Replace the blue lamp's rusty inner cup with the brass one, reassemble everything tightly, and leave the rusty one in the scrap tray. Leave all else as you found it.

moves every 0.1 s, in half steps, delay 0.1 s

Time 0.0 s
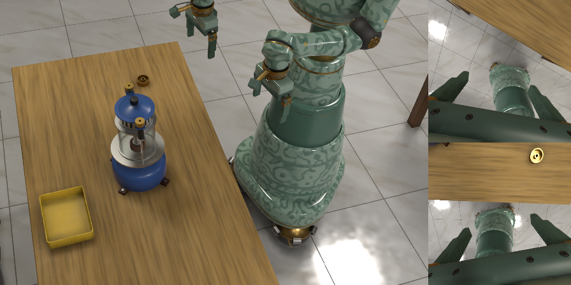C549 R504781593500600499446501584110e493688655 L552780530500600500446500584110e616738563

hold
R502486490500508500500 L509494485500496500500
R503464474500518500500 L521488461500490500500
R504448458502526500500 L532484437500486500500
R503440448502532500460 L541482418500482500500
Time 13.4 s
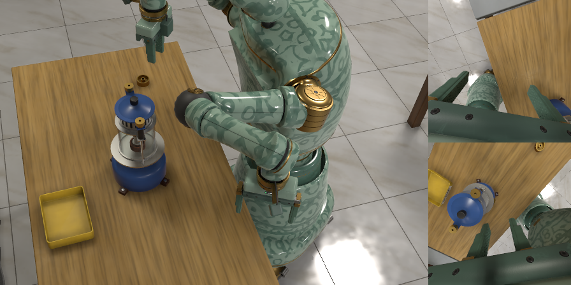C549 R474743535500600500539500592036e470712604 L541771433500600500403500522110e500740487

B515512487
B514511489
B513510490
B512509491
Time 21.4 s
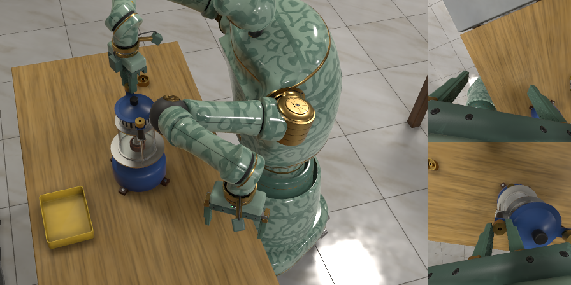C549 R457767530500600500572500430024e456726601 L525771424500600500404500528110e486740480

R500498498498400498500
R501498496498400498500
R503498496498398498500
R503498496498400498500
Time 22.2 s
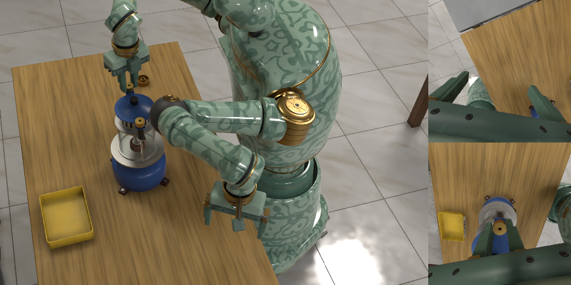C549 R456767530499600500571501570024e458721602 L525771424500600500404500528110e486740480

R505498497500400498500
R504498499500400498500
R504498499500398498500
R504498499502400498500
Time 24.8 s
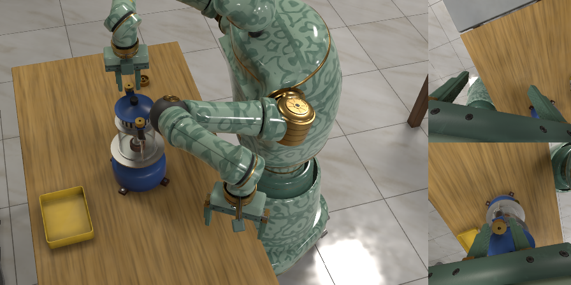C549 R457767530500600500600500506036e457723602 L525771424500600500404500528110e486740480

R502500500502604500500
R502500500500604500500
R500500500500604500500
R500500500502606500500
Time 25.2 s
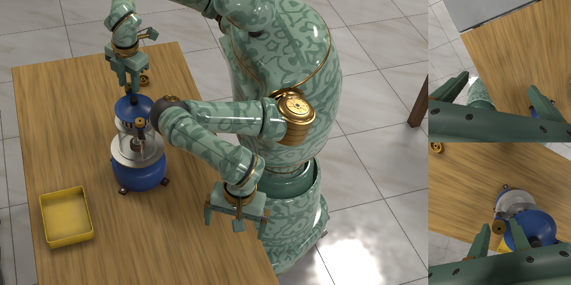C549 R457767530500600500574500433036e456726601 L525771424500600500404500528110e486740480

R502500500502604500500
R502500500500604502500e492522499
R502500502500604502500
R502498502502604500500
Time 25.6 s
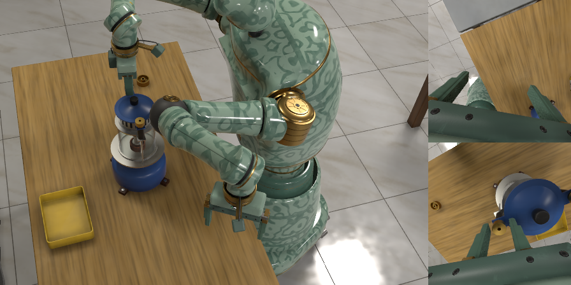C549 R457767530500600500503500400036e454729600 L525771424500600500404500528110e486740480

R502498500502604500500
R502500500500604500500
R502500500500604500500
R500500500502604500500e494526489
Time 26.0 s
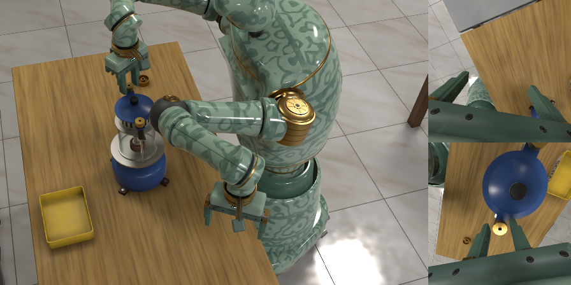C549 R457767530500600500430500428036e453733599 L525771424500600500404500528110e486740480

R502500500502604500500
R502500500500604500500e498508498
R502498500500596502500
R502498502500558502500
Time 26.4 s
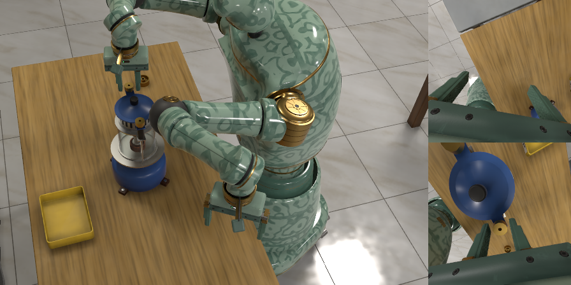C549 R457767530500600500400500501036e452737598 L525771424500600500404500528110e486740480

R500500500500520500500
hold
R502498500500498500464
R504498501500498500500
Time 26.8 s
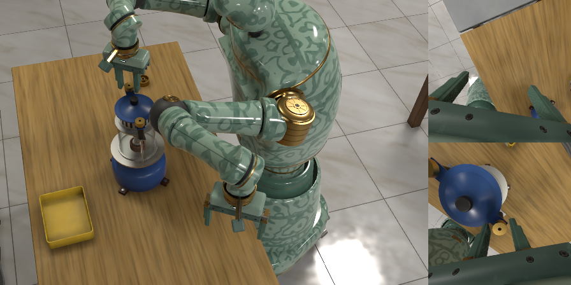C549 R457767530500600500404500527036e452738598 L525771424500600500404500528110e486740480

hold
hold
R502500500500492500500
R502498500500454500500
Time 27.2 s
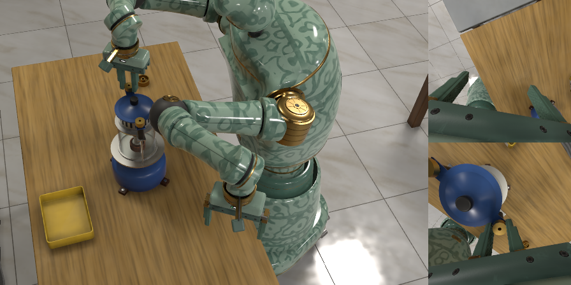C549 R457767530500600500403500526024e452738598 L525771424500600500404500528110e486740480

R502498500500416498500
R502498502500398498500
R502498502500394498500
R502498502500396498500
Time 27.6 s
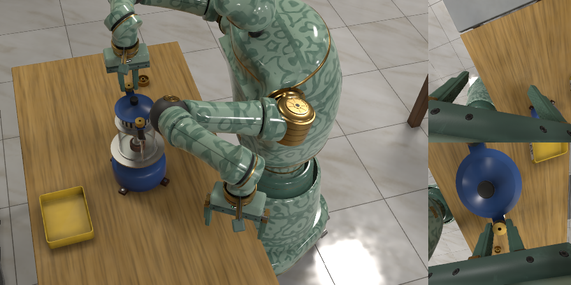C549 R457767530500600500407500463024e453734599 L525771424500600500404500528110e486740480

R502498500500396498500
R502498500500394498500e503490505
R502498500500394498500
R502498500500394498500
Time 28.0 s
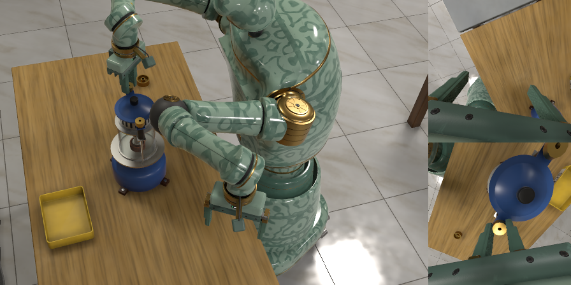C549 R457767530500600500463500407024e454730600 L525771424500600500404500528110e486740480

R502498500500396498500
R502498500500394498500
R502498500500396498500
R502498500500394498500
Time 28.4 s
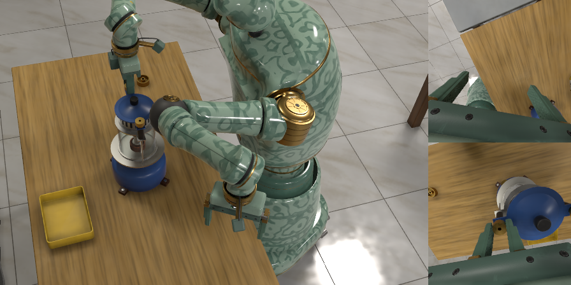C549 R457767530500600500542500409024e455727601 L525771424500600500404500528110e486740480

R502498500500394498500
R502498500500394498500
R502498500500396498500
R502498500500394498500
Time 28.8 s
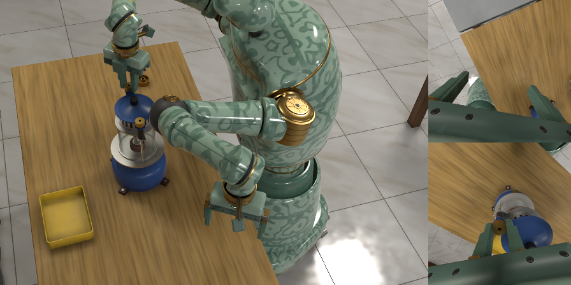C549 R457767530499600500595500468024e457723602 L525771424500600500404500528110e486740480

R502498500500394498500
R502498500500394498500
R502498500500394498500
R502498500500394498500
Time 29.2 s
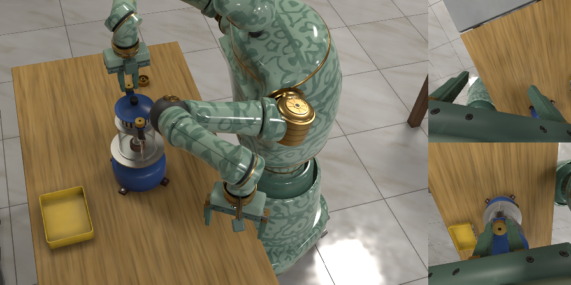C549 R457767530499600500588501547024e458721602 L525771424500600500404500528110e486740480

R502498500500394498500
R502498500500394498500e502496498
R502498500500396498500
R502498500500396498500
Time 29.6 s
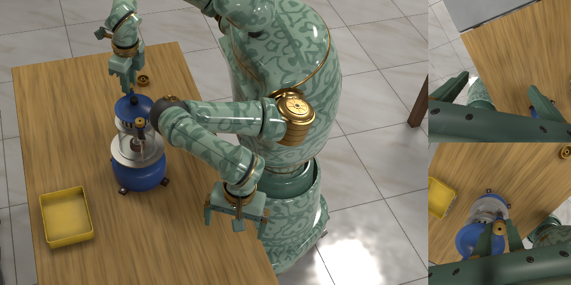C549 R457767530499600499526501596024e459719602 L525771424500600500404500528110e486740480

R502498500500396498500
R502498500500396498500
R502498500502402498512
R502498500502440500500
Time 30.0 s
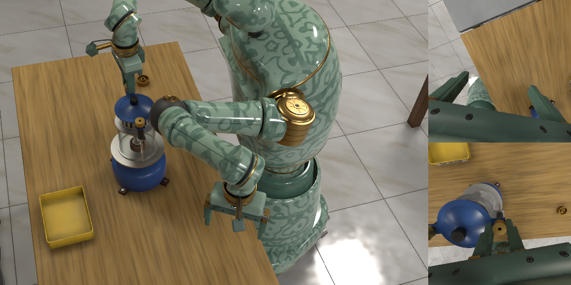C549 R457767530500600499450500586027e459718603 L525771424500600500404500528110e486740480

R502498500500478500500
hold
hold
hold
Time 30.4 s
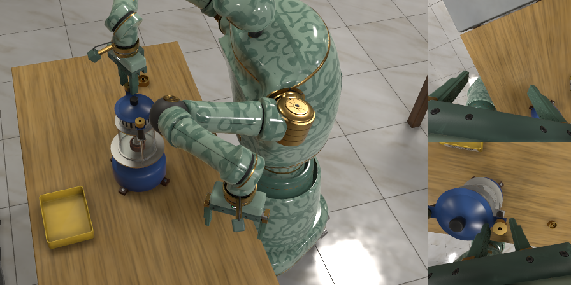C549 R457767530500600500435500576036e460717602 L525771424500600500404500528110e486740480

R502500502500546500500
R502500502500590500500
R500498500500606500500
R500498500500604500500e494510497
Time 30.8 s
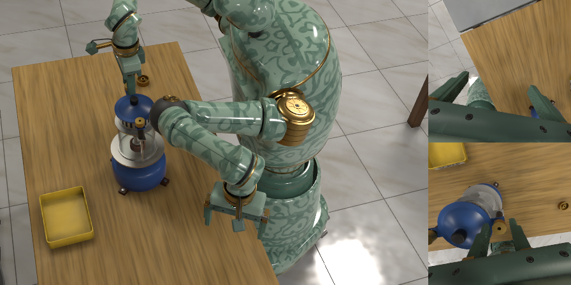C549 R457767530500600500473500596036e459718603 L525771424500600500404500528110e486740480

R502500500500606500500
R502500500500606500500
R502498500500606500500
R502498500502606500500
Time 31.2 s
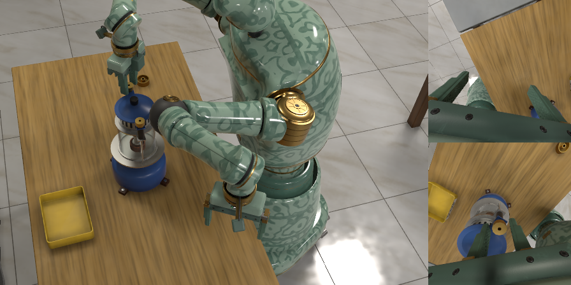C549 R457767530500600500552500586036e458720602 L525771424500600500404500528110e486740480

R502500500502606500500
R502500500500606500500
R502500502500604502500e492516501
R500498502500604502500
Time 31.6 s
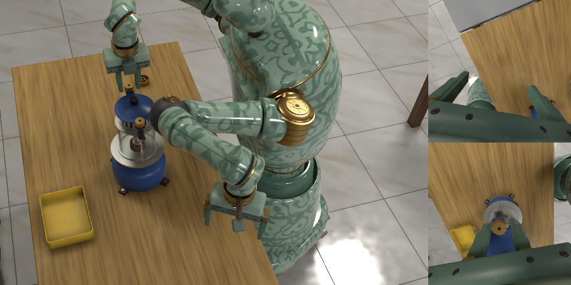C549 R457767530500600500598500521036e458721602 L525771424500600500404500528110e486740480

R500498500500604500500
R502498500500606500500
R502500500502604500500
R502500500502606500500
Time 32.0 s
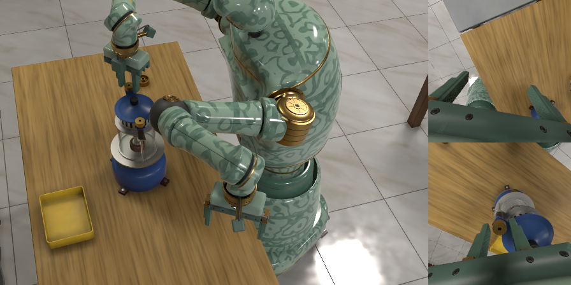C549 R457767530500600500583500444036e456724602 L525771424500600500404500528110e486740480

R502500500500606502500
R502500500500606502500
R500498500500606500500
R500498500500604500500e493520495
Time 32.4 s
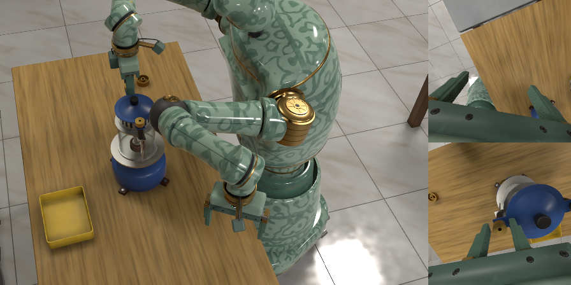C549 R457767530500600500515500401036e455726601 L525771424500600500404500528110e486740480

R502500500502604500500
R502500500502604500500
R502498500500604500500
R502500502500604500500
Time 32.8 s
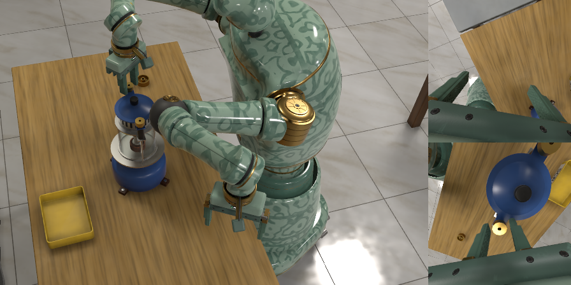C549 R457767530500600500440500420036e454730600 L525771424500600500404500528110e486740480

R502500502502606500500
R502500500502606500500
R502498498500606502500e494526489
R502498500500598500500
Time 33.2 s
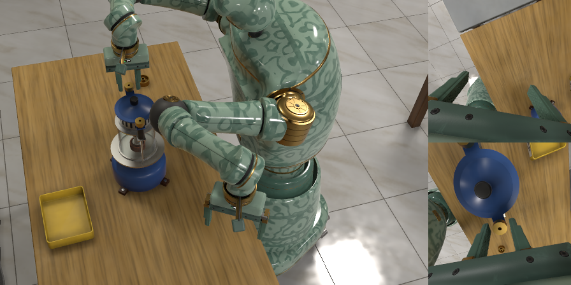C549 R457767530500600500401500490036e453734599 L525771424500600500404500528110e486740480

R500500500500560500500
hold
hold
R502498502500500500464
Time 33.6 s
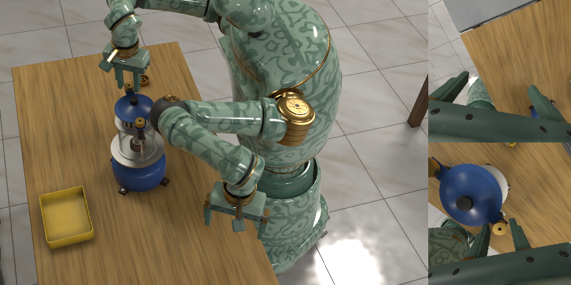C549 R457767530500600500404500527036e452737598 L525771424500600500404500528110e486740480

hold
hold
hold
R502500500500492500500
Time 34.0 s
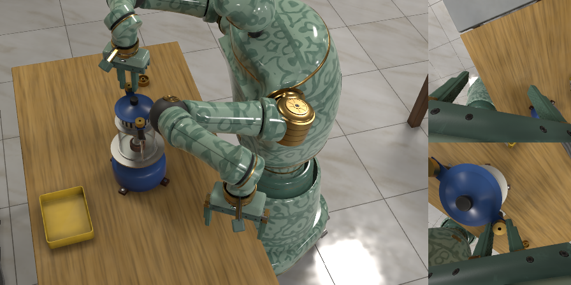C549 R457767530500600500404500527024e452737598 L525771424500600500404500528110e486740480

R502498500500454500500
R502498500500414500500
R502498500500398498500
R502498500500394498500
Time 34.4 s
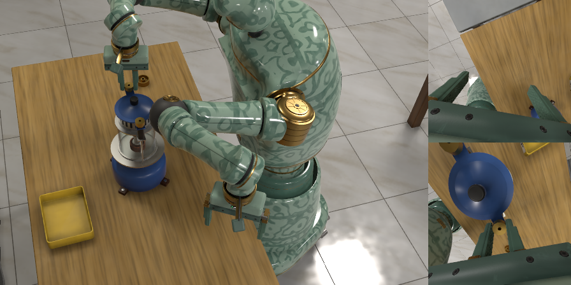C549 R457767530500600500402500483024e453735599 L525771424500600500404500528110e486740480

R502498500500394498500
R502498500500396498500
R502498500500396498500
R502498500500394498500
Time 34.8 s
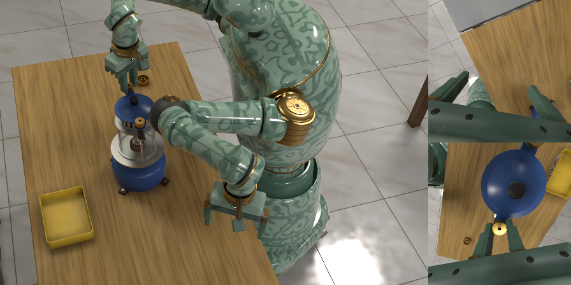C549 R457767530499600500445500416024e454730600 L525771424500600500404500528110e486740480

R502498500500394498500
R502498500500396498500
R502498500500396498500e504492503
R502498500500396498500
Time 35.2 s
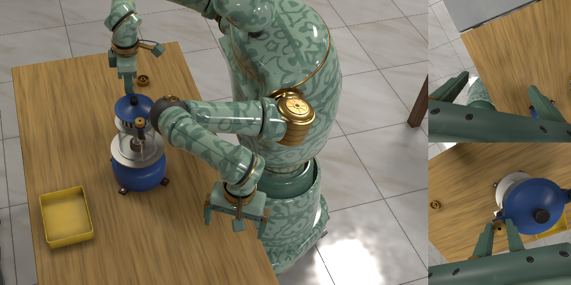C549 R457767530500600500523500403024e455726601 L525771424500600500404500528110e486740480

R502498500500394498500
R502498500500396498500
R502498500500394498500
R502498500500394498500
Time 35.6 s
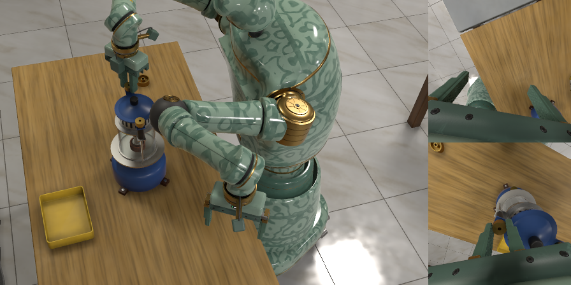C549 R457767530499600500586500449024e456724602 L525771424500600500404500528110e486740480

R502498500500394498500
R502498500500394498500
R502498500500394498500
R502498502500396498500
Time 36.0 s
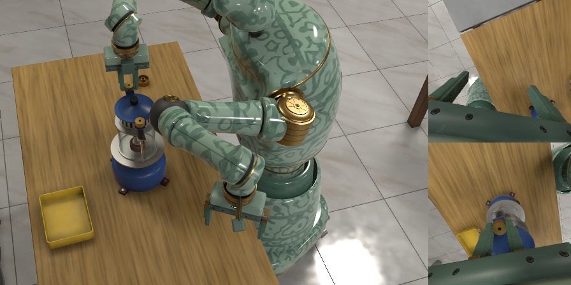C549 R457767530499600500596501528024e458721602 L525771424500600500404500528110e486740480

R502498502500396498500
R502498500500394498500
R502498500500394498500
R502498500500394498500
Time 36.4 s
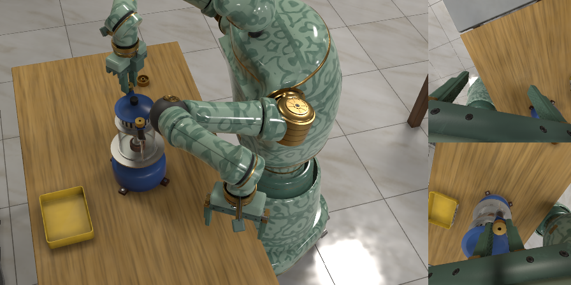C549 R457767530499600500545501589024e459719602 L525771424500600500404500528110e486740480

R502498500500396498500
R502498502500396498500
R502498500500394498500
R502498500500400498512
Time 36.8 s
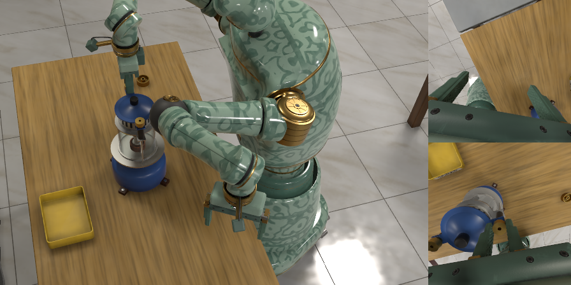C549 R457767530500600499467500594024e459718603 L525771424500600500404500528110e486740480

R502498500500438500500
hold
hold
hold
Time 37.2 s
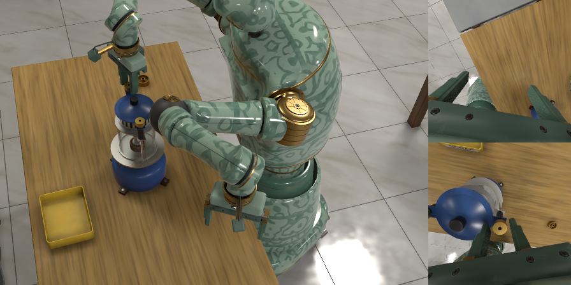C549 R457767530500600499434500576036e460717603 L525771424500600500404500528110e486740480

hold
R502498500502544500500
R502498502502590500500e494510497
R500500502500604500500
R500500500500604500500
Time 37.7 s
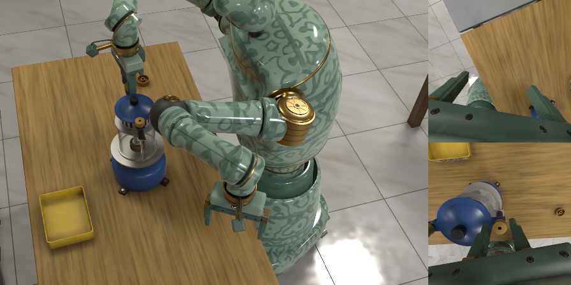C549 R457767530500600500464499593036e460718602 L525771424500600500404500528110e486740480

R502500500500606500500
R502498500500606500500
R502498500500606500500
R502500500500606500500
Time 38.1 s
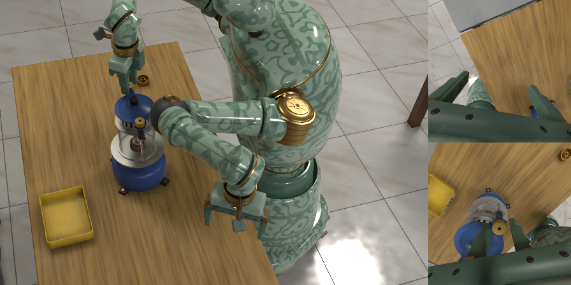C549 R457767530500600500551500586036e458720602 L525771424500600500404500528110e486740480

R502500500500606500500
R502500500502606502500
R500498500502604502500
R502498500500604500500
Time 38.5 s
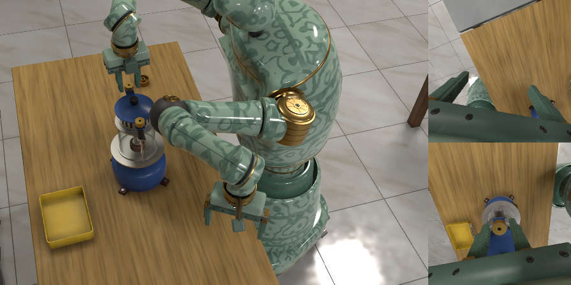C549 R457767530500600500595500531036e458721602 L525771424500600500404500528110e486740480

R502500502500604500500
R500500502500604502500e492516499
R502498500500604502500
R502498500500606500500
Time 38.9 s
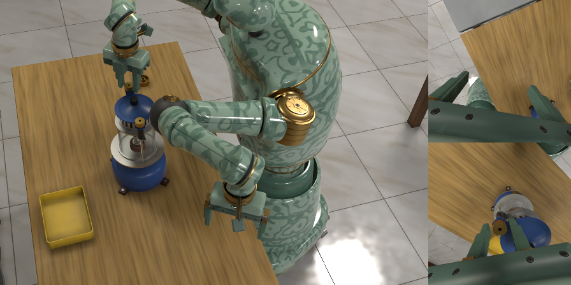C549 R457767530500600500588500453036e457723602 L525771424500600500404500528110e486740480

R502500500500606500500
R500500500502604500500
R502500500502604500500
R502498500500604500500
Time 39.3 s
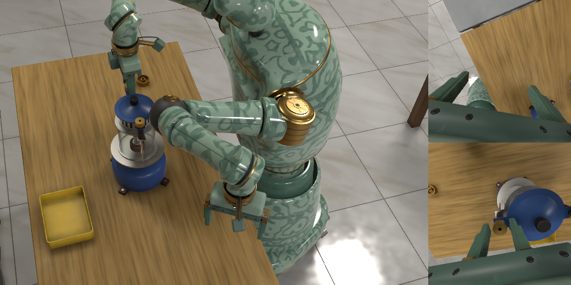C549 R457767530500600500526500404036e456726601 L525771424500600500404500528110e486740480

R502498500500606500500
R500500500502606500500
R502500500502606502500e494520491
R502498500500606502500
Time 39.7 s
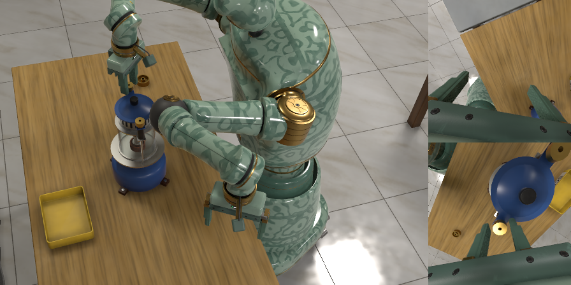C549 R457767530500600500440500420036e454730600 L525771424500600500404500528110e486740480

R502500502500604500500
R502500502500604500500
R502500500502604500500
R500498500502598500500
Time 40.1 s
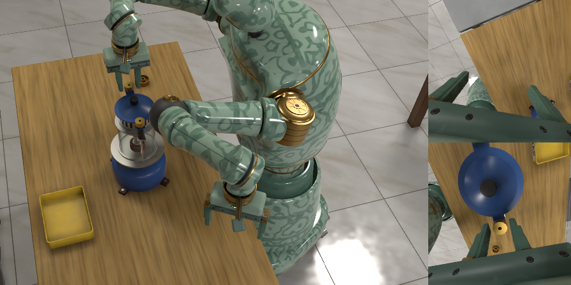C549 R457767530500600500402500478036e453733599 L525771424500600500404500528110e486740480

R500500500500562500500
R502500500
hold
R502498500500498500464
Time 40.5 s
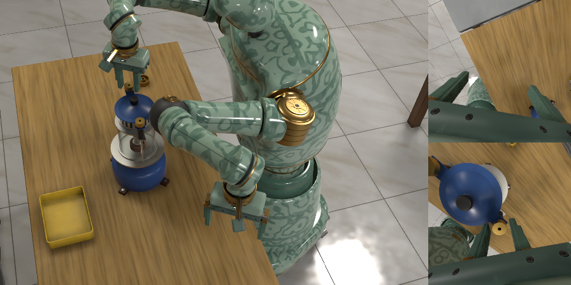C549 R457767530500600500403500526036e453736598 L525771424500600500404500528110e486740480

hold
R502498500500500500500
hold
R502498500500492500500
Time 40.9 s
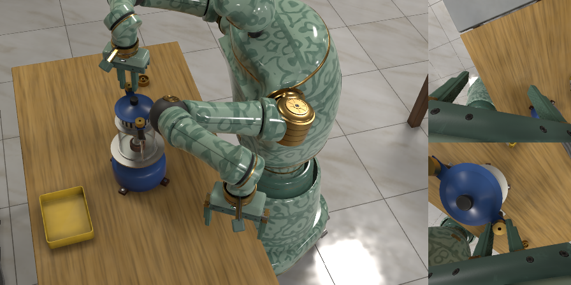C549 R457767530500600500403500526023e453736598 L525771424500600500404500528110e486740480

R502498500500454500500
R502498500500416500500
R502498500500398500500
R502498500500396500500e503488505
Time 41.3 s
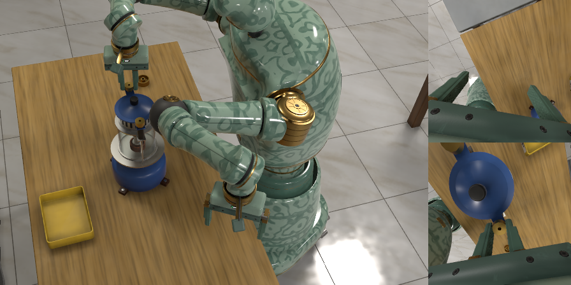C549 R457767530500600500402500482023e453733599 L525771424500600500404500528110e486740480

R502498500500396500500
R502498500498396498500
R502498500498394500500
R502498500500396500500
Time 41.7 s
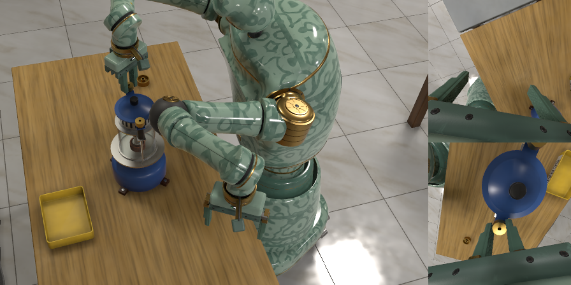C549 R457767530500600500446500416023e454730600 L525771424500600500404500528110e486740480

R502498500500396500500
R502498500498396500500
R502498502498394500500
R502498502500394500500
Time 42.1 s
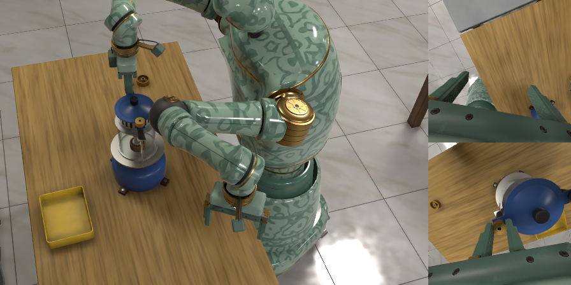C549 R457767530500600500524500403023e456726601 L525771424500600500404500528110e486740480

R502498500500396500500
R502498500500396498500
R502498500500394498500
R502498500500394500500
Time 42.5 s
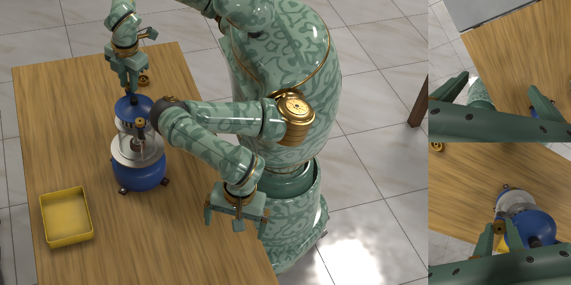C549 R457767530500600500587500451023e457723602 L525771424500600500404500528110e486740480

R502498502498396500500
R502498502498394500500
R502498500500394500500
R502498500500394500500
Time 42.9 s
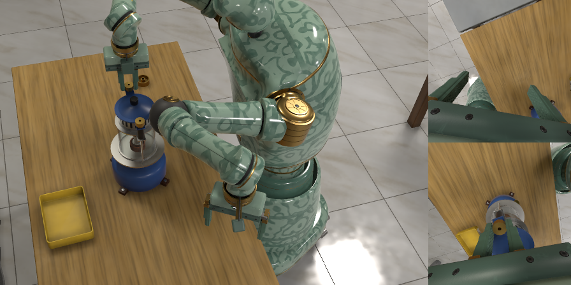C549 R457767530500600499596500529023e458721602 L525771424500600500404500528110e486740480

R502498500500394500500
R502498502500394500500
R502498502500394500500
R502498502500396498500
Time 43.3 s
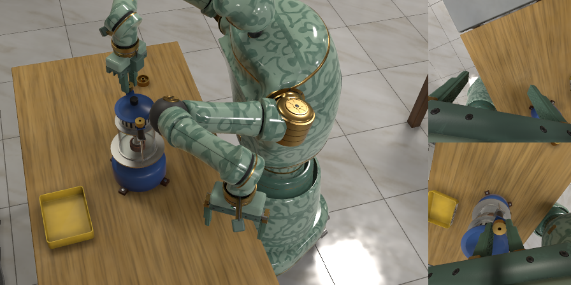C549 R457767530500600500544500590023e459719602 L525771424500600500404500528110e486740480

R502498500500396498500
R502498500500394500500
R500498502500394500500
R500498502500402500500
